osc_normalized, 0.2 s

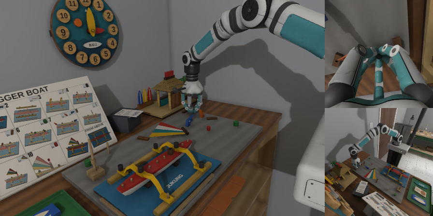R 700 -254 42, 0 0 -100, 31 -95 0, 10, tips 0 -12 146, 12 -4 146, 8 10 146, -8 11 146, -12 -4 147. Base. Camera 119 589 432, 64 -69 -35, -75 -66 -6

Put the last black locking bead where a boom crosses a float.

[-0.015, 0.026, 0.173, 0.000, 0.000, 0.000, 1.00, 0.000, 0.000, 0.000, 0.000, 0.000, 0.000, 0.000, 0.000, 0.000, 0.000, 0.000, 0.000, 0.000, 0.000, 0.000, 0.000, 0.000, 0.000]
